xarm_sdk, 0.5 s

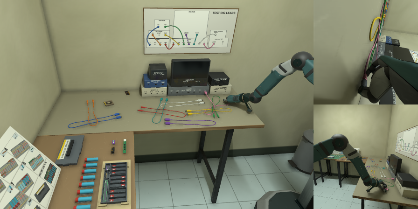R 376 -608 824, -18 -81 -56, 97 -23 2, 4, tips 18 33 106, 18 60 108, 6 44 65. Base. Camera 1087 761 1633, -10 -85 -51, -99 11 2
arm.set_servo_cartesian([375.8, -608.0, 824.1, 177.6, 56.0, 74.8])
arm.set_gripper_position(34)
arm.move_thumb(17.9, 33.0, 106.0)
arm.move_index(18.0, 60.1, 107.9)
arm.move_middle(6.5, 43.7, 64.7)
base.move(0.0, 0.0, 0.0)

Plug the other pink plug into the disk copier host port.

arm.set_servo_cartesian([376.1, -607.9, 836.7, 177.6, 56.0, 74.8])
arm.set_gripper_position(0)
arm.move_thumb(18.5, 39.3, 103.0)
arm.move_index(20.1, 50.4, 103.4)
arm.move_middle(6.5, 44.3, 63.8)
